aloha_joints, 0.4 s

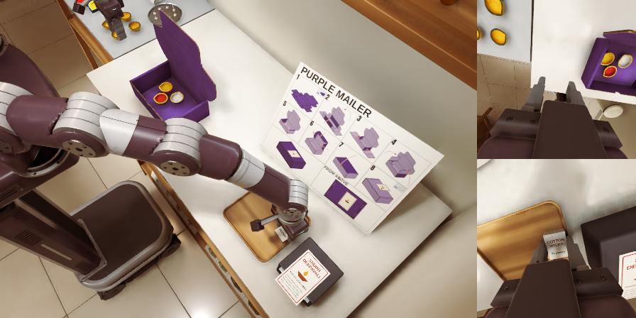R joints 47 87 4 41 0 44 -39, 443 -595 27, 4 -5 -100, -13 -99 5, 39. L joints 6 25 32 101 0 23 -7, 416 227 177, 0 0 -100, 0 -100 0, 44. Torso joints 812. Base. Camera 167 -734 917, 30 39 -87, 78 -62 -1
[0.113, 0.435, 0.552, 1.756, 0.008, 0.397, -0.119, 0.47, 0.815, 1.513, 0.071, 0.722, -0.003, 0.766, -0.684, 0.42, 0.812, 0.000, 0.000, 0.000]

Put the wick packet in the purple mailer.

[0.113, 0.434, 0.552, 1.756, 0.008, 0.397, -0.119, 0.47, 0.815, 1.345, 0.109, 0.849, -0.003, 0.770, -0.684, 0.37, 0.811, 0.000, 0.000, 0.000]
